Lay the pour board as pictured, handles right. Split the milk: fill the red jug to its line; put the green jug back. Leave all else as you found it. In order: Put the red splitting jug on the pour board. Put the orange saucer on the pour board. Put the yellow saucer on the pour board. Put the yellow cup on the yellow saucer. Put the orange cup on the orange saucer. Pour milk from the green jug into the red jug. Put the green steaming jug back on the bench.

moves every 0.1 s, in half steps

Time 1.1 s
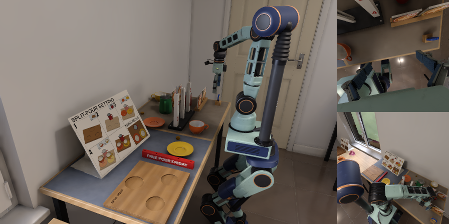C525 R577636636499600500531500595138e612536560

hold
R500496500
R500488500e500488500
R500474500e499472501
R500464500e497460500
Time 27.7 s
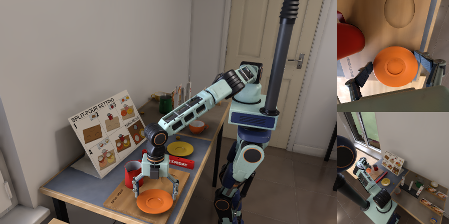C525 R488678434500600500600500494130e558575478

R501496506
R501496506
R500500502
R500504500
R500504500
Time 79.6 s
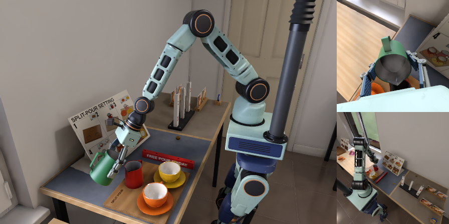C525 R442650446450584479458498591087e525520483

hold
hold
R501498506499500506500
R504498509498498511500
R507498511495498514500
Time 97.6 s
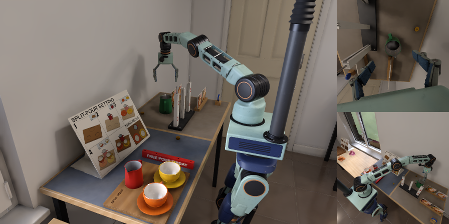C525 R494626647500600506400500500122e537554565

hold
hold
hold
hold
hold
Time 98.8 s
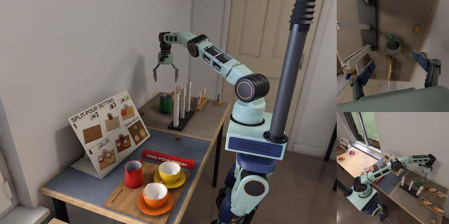C525 R494626647500600506400500500122e536554565

done
